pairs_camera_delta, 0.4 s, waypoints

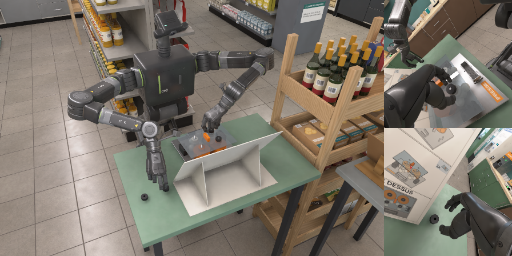R -124 219 1208, 1 78 63, 22 61 -76, 44, tips 15 17 124, 24 77 125, 6 77 125, -10 40 66, -21 39 59. L 95 0 1415, 2 78 63, 93 -24 27, 34, tips 15 -22 124, 24 -72 126, 6 -71 125, -10 -41 62, -22 -40 57. Base. Camera 992, -1 -78 -63

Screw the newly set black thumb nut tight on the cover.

R: position x=-1 y=+0 z=-1 rotation rx=-0.2 ry=+0.1 rz=+0.2 grip=+1 thumb thumb_x=+0 thumb_y=+0 thumb_z=+0 index index_x=+0 index_y=+0 index_z=+0 middle middle_x=+0 middle_y=+0 middle_z=+0 ring ring_x=+0 ring_y=+0 ring_z=+0 little little_x=-1 little_y=+0 little_z=-1 | L: position x=+0 y=+0 z=+0 rotation rx=-0.6 ry=-27.6 rz=-21.9 grip=+1 thumb thumb_x=+0 thumb_y=+0 thumb_z=+0 index index_x=+0 index_y=+0 index_z=+0 middle middle_x=+0 middle_y=+1 middle_z=+0 ring ring_x=+0 ring_y=+0 ring_z=+3 little little_x=+0 little_y=+0 little_z=+2 | base forward=+0 left=-1 turn_left=+0.0
